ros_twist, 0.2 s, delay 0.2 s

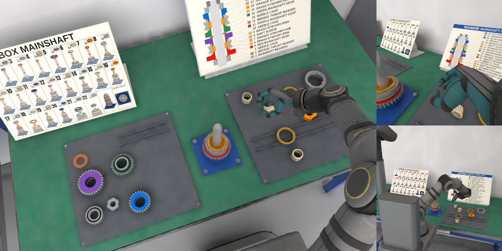R 516 -135 119, -6 62 -78, 99 11 2, 3, tips 15 28 91, 15 50 92, 5 36 62. Base. Camera 151 165 983, 41 -9 -91, -31 -95 -5

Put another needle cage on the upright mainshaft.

twist: {linear: {x: -0.001, y: -0.022, z: -0.012}, angular: {x: -0.30, y: -0.35, z: 0.50}}
gripper: {position: 0.038}
thumb: {thumb_x: 0.003, thumb_y: -0.025, thumb_z: 0.025}
index: {index_x: -0.004, index_y: 0.030, index_z: 0.033}
middle: {middle_x: 0.000, middle_y: 0.000, middle_z: 0.000}
cmd_vel: {linear: {x: 0.000, y: 0.000}, angular: {z: 0.00}}
